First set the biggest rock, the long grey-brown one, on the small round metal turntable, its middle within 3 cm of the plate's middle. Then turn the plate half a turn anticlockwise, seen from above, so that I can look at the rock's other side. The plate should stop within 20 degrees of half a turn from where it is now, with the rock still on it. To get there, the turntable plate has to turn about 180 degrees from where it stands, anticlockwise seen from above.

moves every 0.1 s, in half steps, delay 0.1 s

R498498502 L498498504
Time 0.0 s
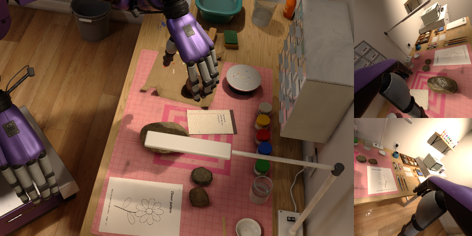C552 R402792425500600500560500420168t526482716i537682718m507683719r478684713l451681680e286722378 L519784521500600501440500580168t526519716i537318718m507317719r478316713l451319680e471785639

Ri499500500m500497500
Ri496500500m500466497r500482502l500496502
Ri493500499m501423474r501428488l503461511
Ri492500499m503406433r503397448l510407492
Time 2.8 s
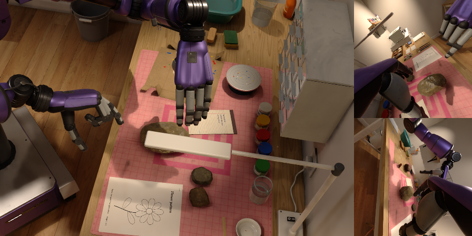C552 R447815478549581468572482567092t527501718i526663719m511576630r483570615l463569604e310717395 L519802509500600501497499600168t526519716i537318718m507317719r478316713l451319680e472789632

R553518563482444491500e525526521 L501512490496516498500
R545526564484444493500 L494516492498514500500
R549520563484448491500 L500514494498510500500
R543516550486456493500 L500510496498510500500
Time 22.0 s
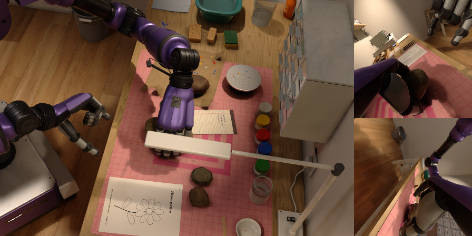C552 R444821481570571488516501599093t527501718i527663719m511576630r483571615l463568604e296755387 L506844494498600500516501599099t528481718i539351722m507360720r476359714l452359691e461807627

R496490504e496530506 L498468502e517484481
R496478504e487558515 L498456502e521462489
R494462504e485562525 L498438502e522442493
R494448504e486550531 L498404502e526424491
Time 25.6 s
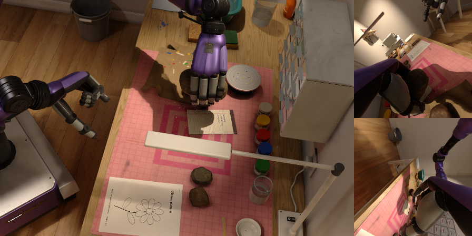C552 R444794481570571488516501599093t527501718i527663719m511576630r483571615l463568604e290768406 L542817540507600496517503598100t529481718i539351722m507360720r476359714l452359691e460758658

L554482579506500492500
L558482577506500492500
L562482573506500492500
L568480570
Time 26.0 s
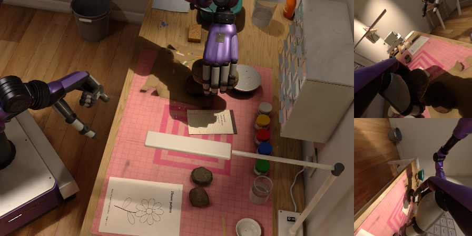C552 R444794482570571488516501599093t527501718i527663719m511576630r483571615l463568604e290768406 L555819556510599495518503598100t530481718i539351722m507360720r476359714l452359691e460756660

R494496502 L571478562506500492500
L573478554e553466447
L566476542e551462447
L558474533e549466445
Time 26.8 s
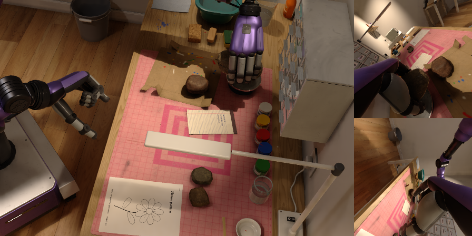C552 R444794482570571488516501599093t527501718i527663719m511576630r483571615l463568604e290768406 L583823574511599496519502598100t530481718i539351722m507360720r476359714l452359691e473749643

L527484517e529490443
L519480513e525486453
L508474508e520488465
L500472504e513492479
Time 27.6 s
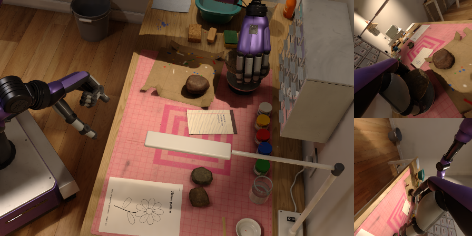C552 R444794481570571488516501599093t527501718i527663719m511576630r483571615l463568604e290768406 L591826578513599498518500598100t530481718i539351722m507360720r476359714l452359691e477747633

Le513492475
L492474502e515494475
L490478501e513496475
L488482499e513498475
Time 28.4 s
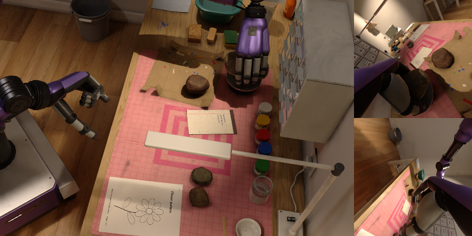C552 R444794481569571488516501599093t527501718i527663719m511576630r483571615l463568604e290768406 L591828578513599498518500598100t530481718i540351722m507360720r476359714l452359691e477748633

L490482501e513496475
L492482502e515498475
L492484502e515498473
L490484501e513498473
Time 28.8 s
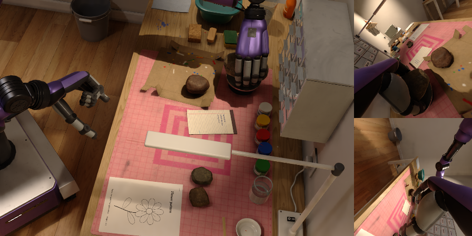C552 R444794482570571488516501599093t527501718i527663719m511576630r483571615l463568604e289768406 L591830578513599498518500598100t530481718i540351722m507360720r476359714l452359691e477748633

L490486501e513498475
L490490501e513500475
L492492502e513500475
L492496502e513500475
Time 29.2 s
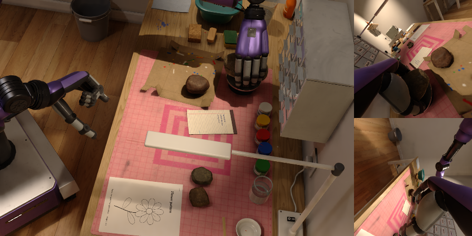C552 R444794482570571488516501599093t527501718i527663719m511576630r483571615l463568604e289768406 L591831578513599495518502598099t530481718i539351722m507360720r476359714l452359691e477749632

L490500499e513502475
L490502499e511504477
L492478502500500498500
L492478502504500496500
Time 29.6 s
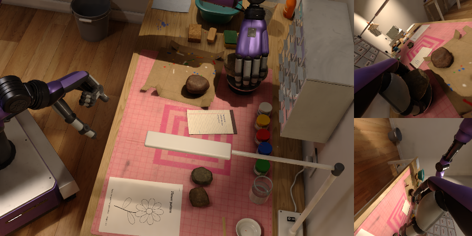C552 R444794481570571488516501599093t527501718i527663719m511576630r483571615l463568604e289768406 L591831578512599495518502598100t530482718i539352722m507360720r476360714l452359691e477748631

hold
Li500508501
hold
hold
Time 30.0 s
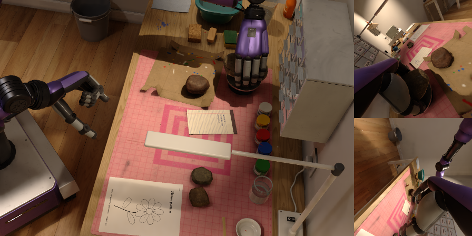C552 R444794481570571488516501599093t527501718i527663719m511576630r483571615l463568604e290768406 L590830578512599496518502598100t530481718i539351722m507360720r476359714l452359691e477749632

hold
L492498498504500498500t499489500i500505501m500505499r500503500
L492498498506500496500t500499500i500501500m500501500r500501500
Lt500501500i500498500m500499500r500498500l500498500
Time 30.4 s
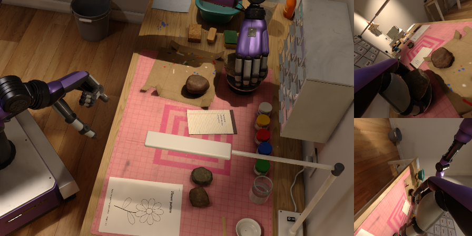C552 R444794482570571488516501599093t527501718i527663719m511576630r483571615l463568604e289768406 L591831578512599495518503598100t530482718i539351723m507360720r476359714l452359691e477748631

Lt499500500i501497500m500498499r500498500l500497500
Lt498496500i500495501m500502498r500498500l500495500
Lt497503500i500493501m500497498r501491499l500489500
Lt496505500i498485499m501492498r502483498l501489500
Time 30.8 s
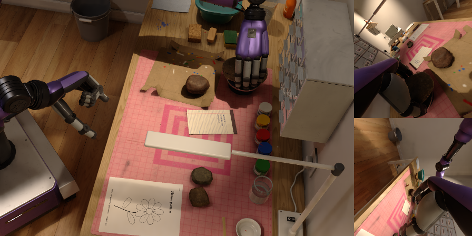C552 R444794481570571488516501599093t527501718i527663719m511576630r483571615l463568604e289768406 L591830577513599498518500598118t531491718i540345723m506347721r475354715l452355692e477749631

Lt494504500i497477496m501492498r503485498l501491499
Lm501498499r502493499l500492498
Lt498500500i499502498m500500499r501501500
Lt500499500i500510499m500500501r500502500
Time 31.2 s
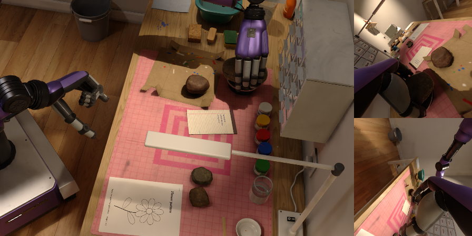C552 R444794481570571488516501599093t527501718i527663719m511576630r483571615l463568604e289768406 L591830578514599498518499598137t526496718i537323720m507341719r478339713l452341690e476749632

Li500510499m500499500
Li500509499l500499500
Lt501493501i500501501m500503500
R498498502 Lt500505500i500500501m500496500r500495500l500495498
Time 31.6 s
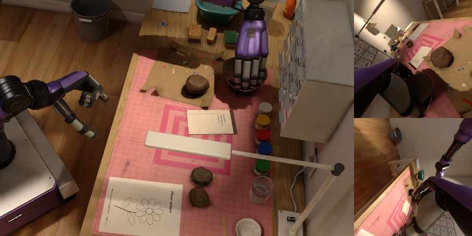C552 R444794481570571488516501599093t527501718i527663719m511576630r483571615l463568604e289768406 L590830578514599498518499598130t526495718i537337719m507341719r478341713l451338689e476749632

Lt500515500i500489500m500487500r500486500l500488495
Lt501518500i500489500m500478500r500479500l501488495
Lt501516499i500483498m500481500r500486500l500487494
Lt500512498r500489500l499490495
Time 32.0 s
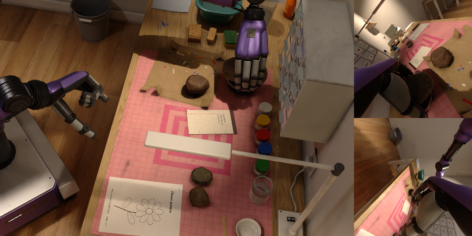C552 R444794481570571488516501599093t527501718i527663719m511576630r483571615l463568604e289768406 L590830578514599498518499598158t527509718i537326720m507324719r478323713l452328685e476749632

Lm500496500
hold
hold
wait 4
L496500502
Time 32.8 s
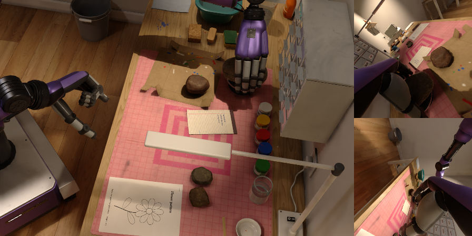C552 R444794481570571488516501599093t527501718i527663719m511576630r483571615l463568604e289768406 L590830578514599498518499598168t526519716i537318718m507317719r478316713l451320680e476749632

L496506502498500496500
L496508500498500492500
L496510500499500490500
L496510502497500490500
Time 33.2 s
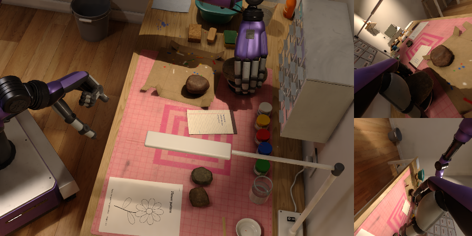C552 R444794481570571488516501599093t527501718i527663719m511576630r483571615l463568604e289768406 L591832577517598498518499598168t526519716i537318718m507317719r478316713l451319680e475751634

L496510502496500492500
L494512504496500492500
L494512504496500492500
L492512504496500492500
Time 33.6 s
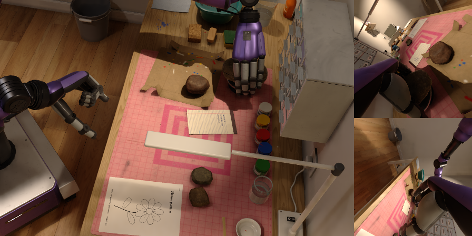C552 R444794481570571488516501599093t527501718i527663719m511576630r483571615l463568604e289768406 L592834577524597496518499598168t526519716i537318718m507317719r478316713l451319680e471754639

L492510504496500494500
L494508504498500494500
L494504502
hold
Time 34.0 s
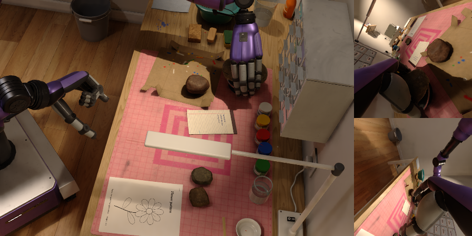C552 R444794481570571488516501599093t527501718i527663719m511576630r483571615l463568604e289768406 L591836577529596495518500598168t526519716i537318718m507317719r478316713l451319680e468757644

hold
hold
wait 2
L494498504
hold
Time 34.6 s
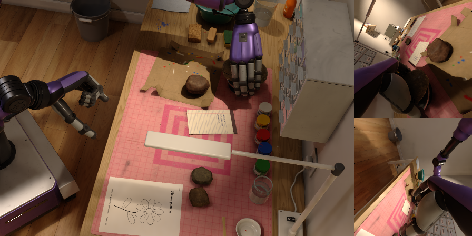C552 R444794481570571488516501599093t527501718i527663719m511576630r483571615l463568604e289768406 L591836577529596495518500598168t526519716i537318718m507317719r478316713l451319680e468757644

hold
hold
Lt500497501i500508501m500503500r500503500l500502501
Lt500495501i500509501m500505500r500505500l500503502
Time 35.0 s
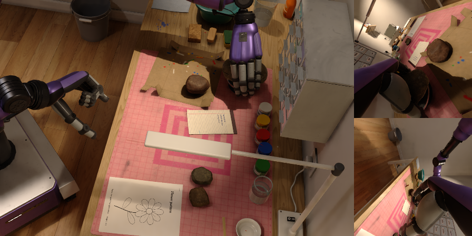C552 R444794481570571488516501599093t527501718i527663719m511576630r483571615l463568604e289768406 L591836577529596495518500598168t526519716i537318718m507317719r478316713l451320680e467758644

Lt500496501i500508501
Lt500494501i500506500m500505500r500504500
Lt500493500i500501500m500505500r500504500l501504502
Lt500494500m500505500l500504502
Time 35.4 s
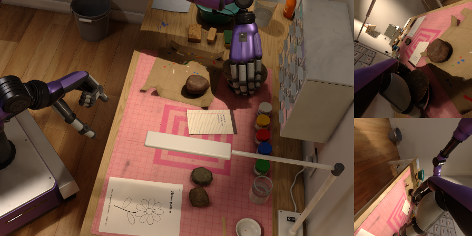C552 R444794481570571488516501599093t527501718i527663719m511576630r483571615l463568604e289768406 L591836577529596495518500598160t526512718i537328719m507323719r478322713l451324683e467758644

Lt500496500m500505500r500504500l500504502
Lt500499500i500502500m499500500r500505500l500503502
Lt500494501i500505501m500501500r500507500
Lt500489502i500507501m500502500
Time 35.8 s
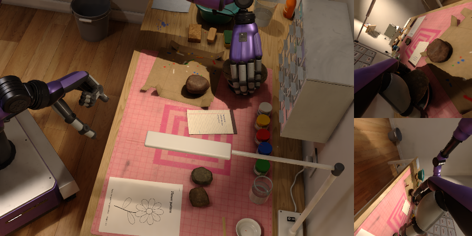C552 R444794481570571488516501599093t527501718i527663719m511576630r483571615l463568604e289768406 L591836577529596495518500598156t526508717i537327719m507326719r478327713l452330686e467758644

Lt500484503i500509502m501504501
Lm500504500
Li499509502m500505500r500502500l500501501
Lt500486502
hold
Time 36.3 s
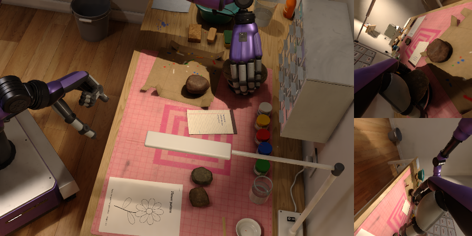C552 R444794481570571488516501599093t527501718i527663719m511576630r483571615l463568604e289768406 L591836577529596495518500598153t526506718i537328719m507327719r478332713l452331686e467758644

hold
L496500502498492500500
L496500500498486500500
L494498500500480500500
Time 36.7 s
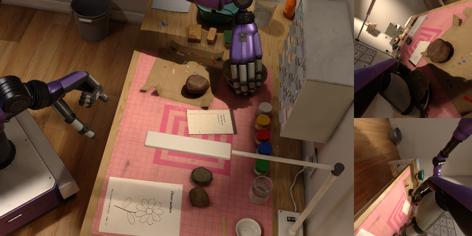C552 R444794481570571488516501599093t527501718i527663719m511576630r483571615l463568604e289768406 L591836577528596496514500599153t526507718i537328719m507327719r478333713l452332686e467758645

L496498498498476500500
L496500498498472500500e489508509
L496498500498468500500
L496498500498466500500
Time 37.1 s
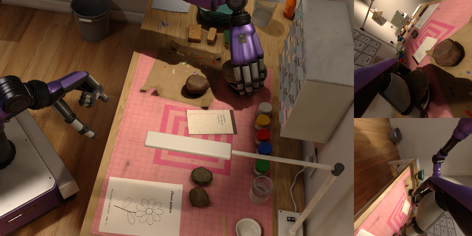C552 R444794481570571488516501599093t527501718i527663719m511576630r483571615l463568604e289768406 L591836577528596502494499600153t527507718i537328719m507327719r478333713l452332687e463759651

L498500498498466500500
L498498500498468502500
L498498500498468502500
L500498500498468502500
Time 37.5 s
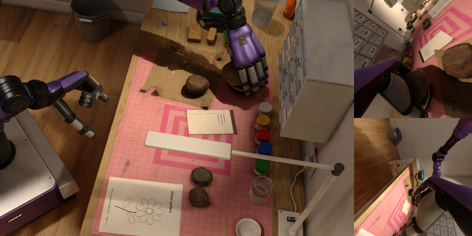C552 R444793481570571488516501599093t527501718i527663719m511576630r483571615l463568604e290768406 L591836576524597509467499595153t527506718i537328719m507327719r478333713l452332687e459760657

L500498500498468502500
L500498500496468502500
L500498502496468504500
L500498502496468504500
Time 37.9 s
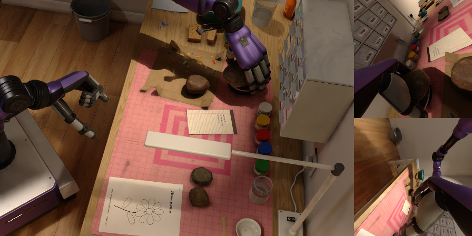C552 R444794481570571488516501599093t527501718i527663719m511576630r483571615l463568604e289768406 L591836576519597513446499584153t527506718i537328719m507327719r478333713l452332687e458760659

L500498502494466504500
L500496502494466504500
L500496504494468504500
L500496504494468504500
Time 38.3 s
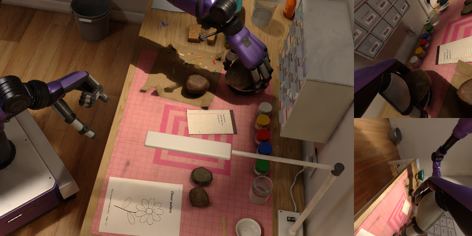C552 R444794481570571488516501599093t527501718i527663719m511576630r483571615l463568604e289768406 L592836575510599513424499565153t527506718i537328719m507326719r478333713l452332687e457762657

L500496504492468504500t498487502m501505501
L500498504492468504500
L500496506492466502500
L500496506492466502500
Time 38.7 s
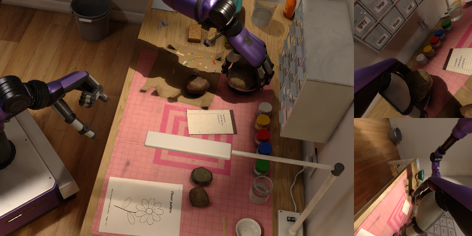C552 R444794481570571488516501599093t527501718i527663719m511576630r483571615l463568604e289768406 L592836575503600509410499543153t527506718i538327719m507326719r478333713l452332687e457766654

L500498506492466502500
L500496506492468502500
L498496506492468502500
L498498506490466501500
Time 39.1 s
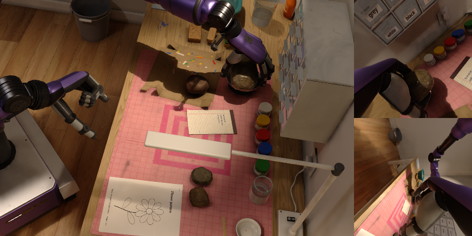C552 R444794481570571488516501599093t527501718i527663719m511576630r483571615l463568604e289768406 L592836575500600503402500520153t527506718i538327719m508326719r478333713l452332687e456771650

L498498506490466499500
L498496506490468499500
L498498506490468499500
L496498506490466499500
